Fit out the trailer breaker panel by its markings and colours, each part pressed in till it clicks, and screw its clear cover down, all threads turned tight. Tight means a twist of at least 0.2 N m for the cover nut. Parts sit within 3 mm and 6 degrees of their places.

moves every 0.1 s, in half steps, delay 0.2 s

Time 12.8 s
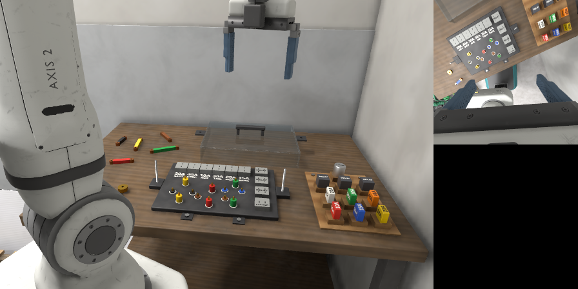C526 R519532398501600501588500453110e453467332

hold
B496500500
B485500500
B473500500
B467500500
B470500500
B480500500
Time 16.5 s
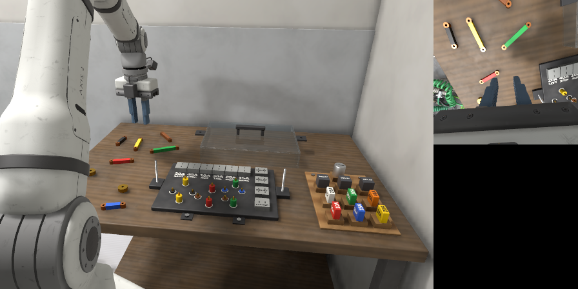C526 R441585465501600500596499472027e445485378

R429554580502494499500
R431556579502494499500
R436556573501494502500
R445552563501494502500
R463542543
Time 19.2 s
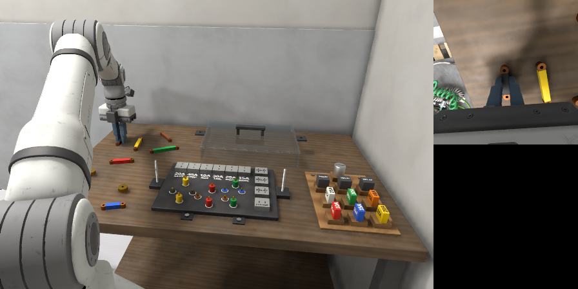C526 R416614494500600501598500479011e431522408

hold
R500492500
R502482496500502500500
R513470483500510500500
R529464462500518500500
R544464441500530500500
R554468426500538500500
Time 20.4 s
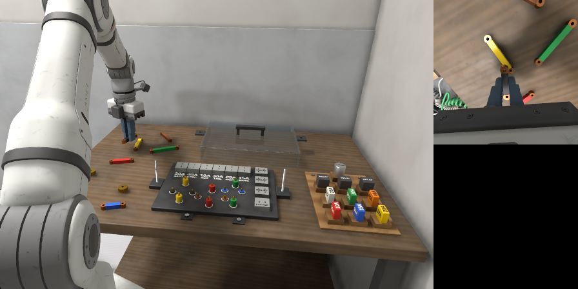C526 R431603476500600501585501448010e439499394

R561478419500542500500
R561478419500542500500
R561480419499542498500
R561480419499540498500
R561480419499540498500
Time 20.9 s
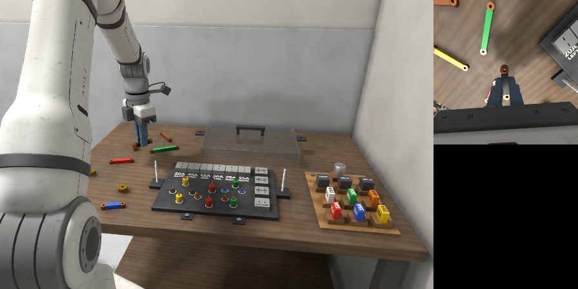C526 R446598456500600501561501421010e446486379

R559478420500540500500
R559478420498542501500
R559482420500542500500
R561486419500542500500
R561498419499542498500
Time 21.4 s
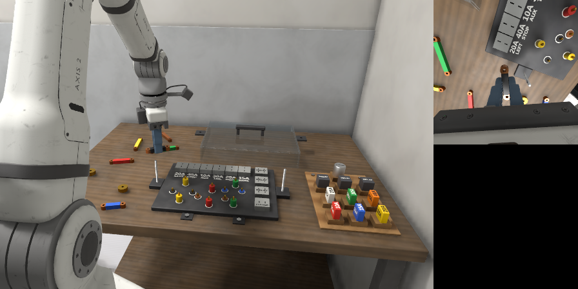C526 R461593435500600501529501404010e452476363

R559514423497540499500
R548540436497532499500
R536558451500524500500
R520558472500514500500
R509542488
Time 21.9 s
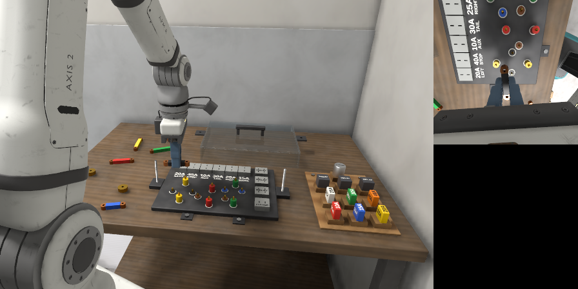C526 R476595416500600501495501400010e456472351

R502520499500502500500
R500506500
hold
hold
hold
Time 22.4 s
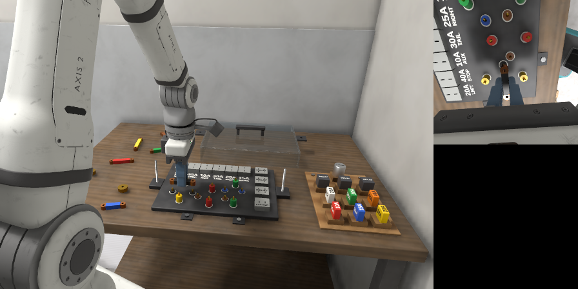C526 R479604413500600501488501401010e459474356

R499502503
R499506503
R499510505
R499512503
R499512503
R500512500
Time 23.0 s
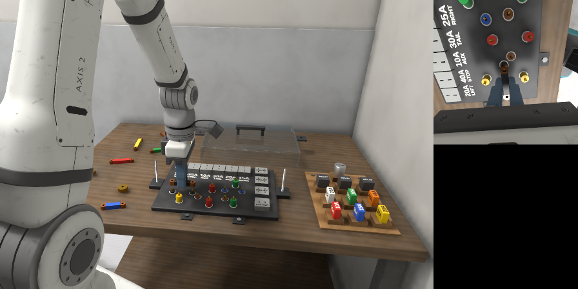C526 R478605413500600501488501401010e459475357

R500510500
R500512500
R500512500
R500512500
R500512500
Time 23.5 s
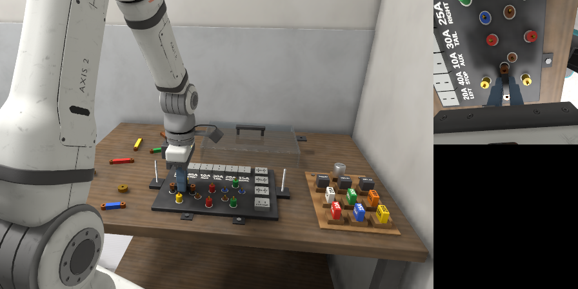C526 R478609413500600501488501401010e460476359

R499512498
R499512498
R499518498
R500522500500500500500
R500526500
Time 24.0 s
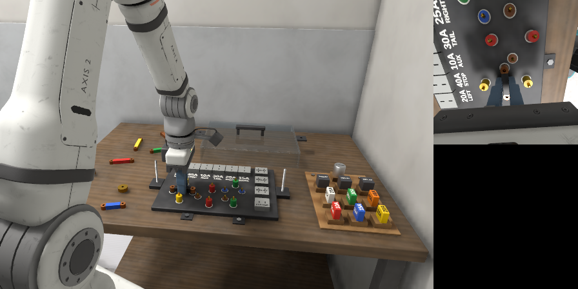C526 R478610413500600501488501401010e460476361

R500500500
hold
hold
hold
hold
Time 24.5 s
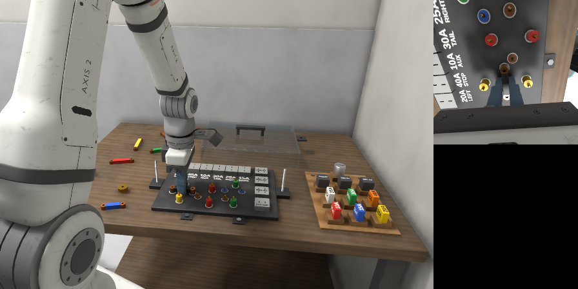C526 R478610413500600501488501401010e460476361

hold
R500500500500500500510
R500500500500500500506
hold
hold
R499496498
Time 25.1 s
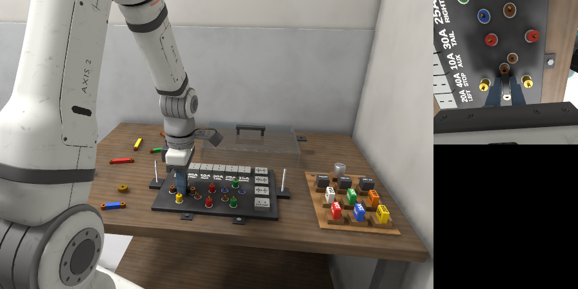C526 R478610413500600501488501401019e460476361

R499484498
R500472500
R501464502
R499466510500502500500
R491470536500510500500
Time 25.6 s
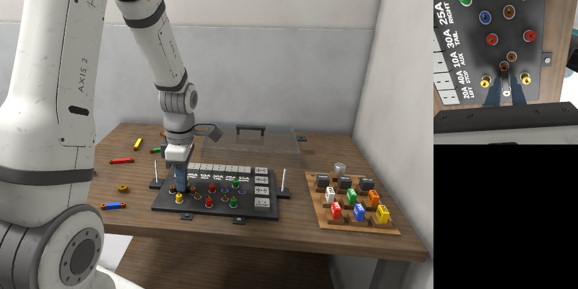C526 R478607413500600501488501401016e459475359

R482478564500518500510
R475488594500526500500
R470496609500532500500
R469502616500534500500
R469504616500534500500
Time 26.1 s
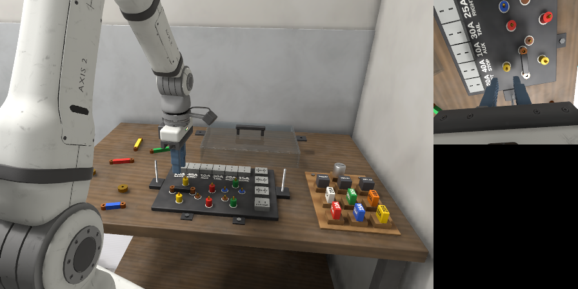C526 R474601428500600501475501403026e457476361

R469504616500532500500
R467504616502532499500
R468504617503532501500
R469504616503534501500
R471504615500534500500
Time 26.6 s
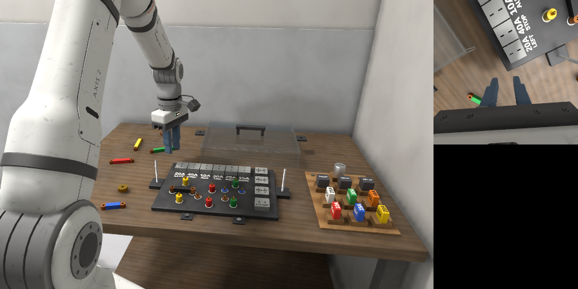C526 R467601454500600500451500413026e455487380

R469506616500532500500
R468506617502532499500
R470508613503532501500
R471510604503530501500
R476516589503526501500
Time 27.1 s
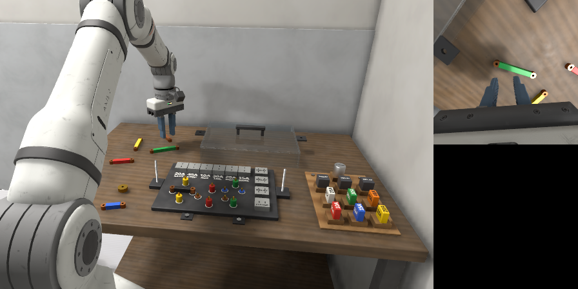C526 R458603486500600500426501433026e452505399

R483518561502518499500
R490516534
R498508513
hold
hold
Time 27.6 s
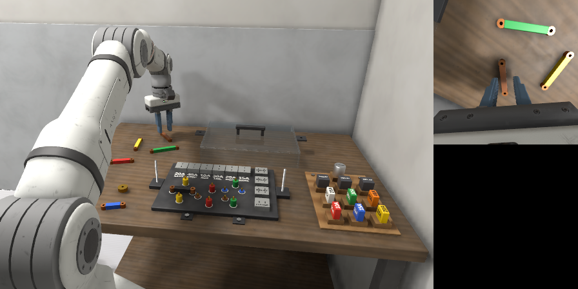C526 R454607502500600501416501446026e450525411

R500498500500502500500
hold
hold
R500504504
R502510508
R502526508500502500500
